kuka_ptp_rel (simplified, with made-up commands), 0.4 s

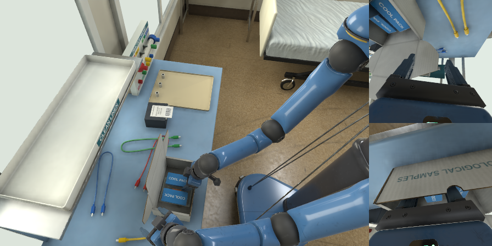R joints -29 27 72 -13 -84 39, 607 25 888, 34 -6 -94, 18 98 0, 62. L joints 11 35 80 32 -86 -46, 725 225 1040, 51 -43 -74, 64 76 0, 76. Torso joints 722. Base. Camera 622 399 1860, 0 -58 -81, -100 0 1

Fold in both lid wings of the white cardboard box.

R: PTP_REL {A1 -0.04, A2 0.40, A3 4.75, A4 0.05, A5 -5.01, A6 -1.09}
L: PTP_REL {A1 -0.01, A2 -0.05, A3 0.12, A4 -0.01, A5 -0.04, A6 0.03}
